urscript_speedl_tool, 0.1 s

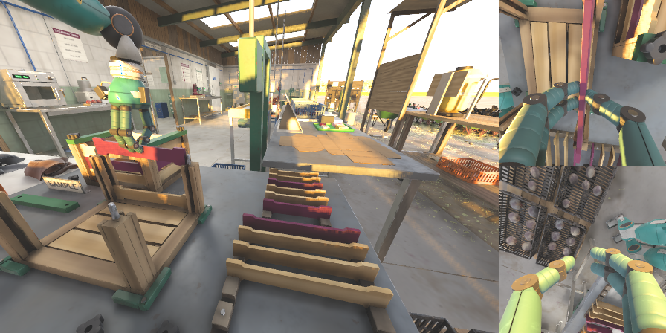R 362 66 -189, -1 100 1, -96 0 -29, 20, tips 0 -19 145, 12 18 146, -12 18 147. L -273 122 393, -7 99 -9, 19 11 98, 1, tips 0 10 144, 12 -9 146, -12 -9 146. Base. Head 46 24. Camera 315, 0 41 91, 100 0 0

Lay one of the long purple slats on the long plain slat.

speedl(in_tool([0.000, 0.000, 0.000, 0.00, 0.00, 0.00]), a=5) # right
rq_move(214) # right
set_thumb([0.000, 0.000, 0.000]) # right
set_index([0.000, 0.000, 0.000]) # right
set_middle([0.000, 0.000, 0.000]) # right
speedl(in_tool([-0.003, 0.003, 0.036, 0.00, 0.00, 0.00]), a=5) # left
rq_move(255) # left
set_thumb([0.000, 0.000, 0.000]) # left
set_index([0.000, 0.000, 0.000]) # left
set_middle([0.000, 0.000, 0.000]) # left
set_base([0.000, 0.000, 0.00])
set_head([0.00, 0.00])
